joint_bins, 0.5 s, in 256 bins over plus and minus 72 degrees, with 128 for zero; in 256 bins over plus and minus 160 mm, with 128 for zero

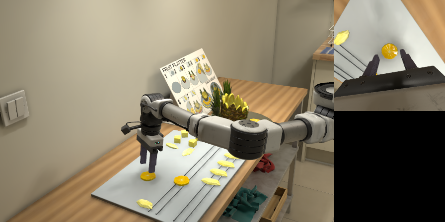R joints -68 97 90 88 92 89 -79, 772 263 61, 7 14 -99, 86 -50 -1, 59. Torso joints 609. Base. Camera 128 1129 718, 50 -78 -39, -85 -52 -4

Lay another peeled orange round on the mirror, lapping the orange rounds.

128 124 129 129 132 127 126 136 127 128 128 128
